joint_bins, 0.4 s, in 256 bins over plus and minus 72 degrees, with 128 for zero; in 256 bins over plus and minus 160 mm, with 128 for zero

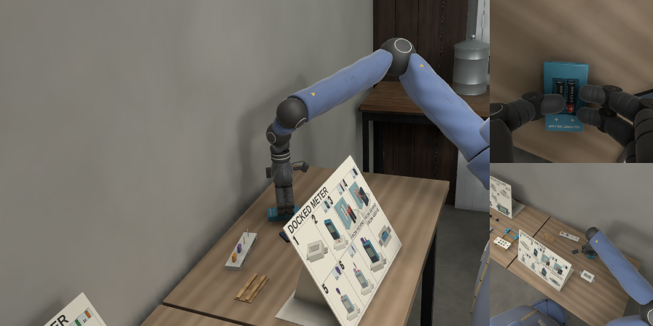R joints 135 25 -122 100 -72 37 45, 754 -119 29, -1 0 -100, -42 91 0, 15, tips 0 -19 158, 15 18 160, -15 18 160. Torso joints 356. Base. Camera 168 1326 894, 40 -82 -40, -91 -40 -10

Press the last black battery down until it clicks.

128 128 128 128 128 128 128 23 128 130 128 128 126 128 128 126 128 128 128 128 128
